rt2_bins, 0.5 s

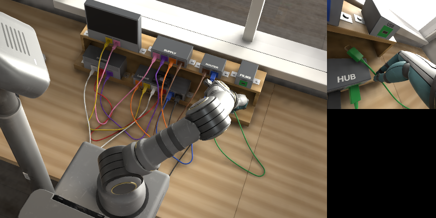R 538 -193 849, 8 7 -99, 68 -74 0, 0, tips 12 34 106, 14 47 106, 5 37 62. Base. Camera -395 -268 2160, 53 19 -83, 39 -92 4

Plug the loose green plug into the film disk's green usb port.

0 128 128 128 128 128 128 255 129 133 125 129 122 126 128 128 124 128 128 128
